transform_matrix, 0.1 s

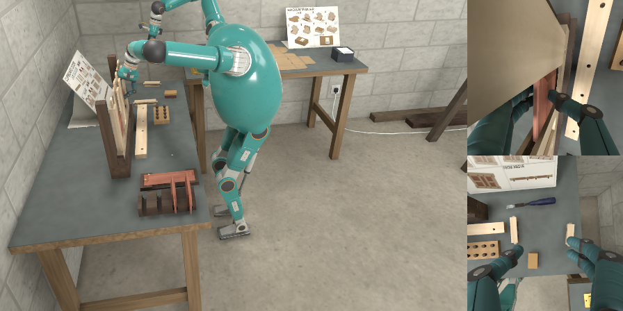R 404 -406 1023, 30 0 -95, -3 -100 -1, 68, tips 0 -43 145, 12 42 146, -12 42 146. L 544 7 948, 37 0 -93, -93 1 -37, 9, tips 0 11 143, 12 -15 148, -12 -15 148. Base. Camera 352 1660 1703, -17 -80 -57, -98 20 1
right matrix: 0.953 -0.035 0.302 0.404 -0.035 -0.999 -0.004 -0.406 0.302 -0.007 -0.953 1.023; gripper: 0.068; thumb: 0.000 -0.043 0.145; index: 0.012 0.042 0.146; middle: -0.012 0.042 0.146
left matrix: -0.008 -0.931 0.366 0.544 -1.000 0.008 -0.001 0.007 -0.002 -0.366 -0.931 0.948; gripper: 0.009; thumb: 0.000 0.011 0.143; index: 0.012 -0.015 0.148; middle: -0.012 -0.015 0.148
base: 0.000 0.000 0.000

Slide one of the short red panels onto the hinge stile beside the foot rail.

left matrix: -0.007 -0.931 0.364 0.544 -1.000 0.007 -0.002 0.008 -0.001 -0.364 -0.932 0.935; gripper: 0.000; thumb: 0.000 -0.009 0.134; index: 0.012 0.011 0.135; middle: -0.012 0.011 0.134
